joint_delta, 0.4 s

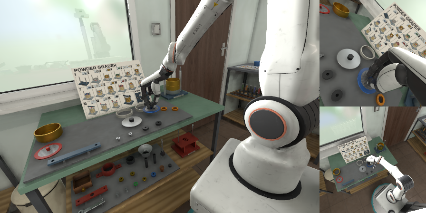R joints 17 3 126 43 28 -80, 575 -63 75, 2 0 -100, 97 25 2, 2, tips 22 57 176, 34 80 178, 9 82 177, -14 58 86, -31 57 78. Torso joints 405. Base. Camera 56 403 392, 63 -64 -43, -73 -68 -6

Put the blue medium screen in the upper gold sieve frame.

R561494420384612527498t500503499i499498499m500498499r500500500l500500500 B500500500
